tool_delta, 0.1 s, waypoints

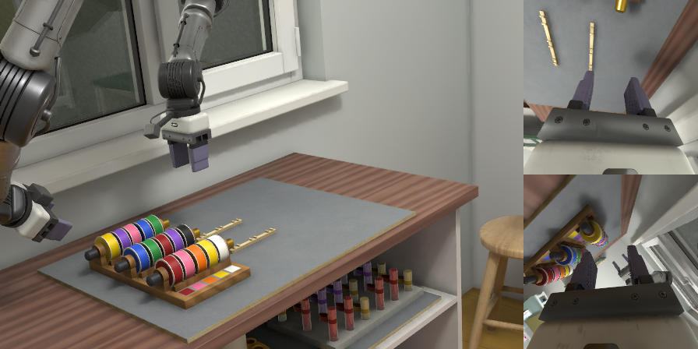R -424 483 1318, 31 55 78, -62 -50 60, 50. L -193 468 1548, 0 100 0, -72 0 70, 50. Camera 628, -3 31 95, 100 10 0

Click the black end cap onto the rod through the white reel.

done
